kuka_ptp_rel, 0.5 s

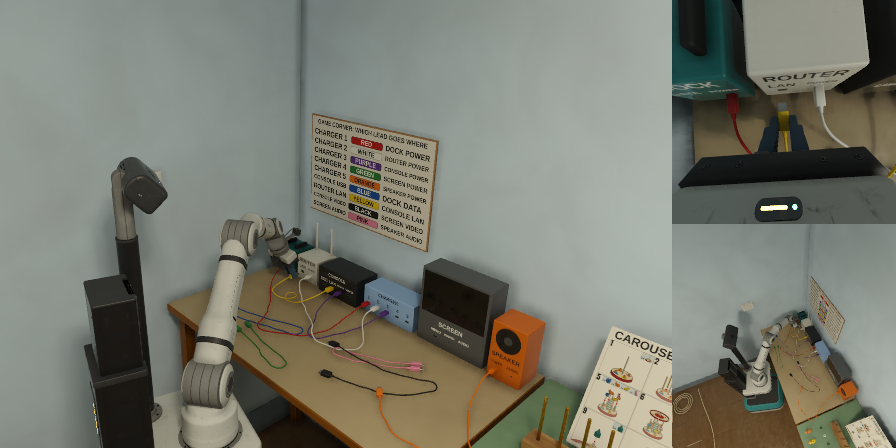R joints -53 40 73 -21 48 49, 543 536 39, 42 11 -90, 26 -96 0, 15. Torso joints 282. Base. Camera -265 -1194 970, 46 81 -36, 87 -49 3

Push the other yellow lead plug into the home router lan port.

PTP_REL {A1 0.27, A2 0.33, A3 -0.76, A4 0.27, A5 0.33, A6 -0.54}
GRIP(7.9)
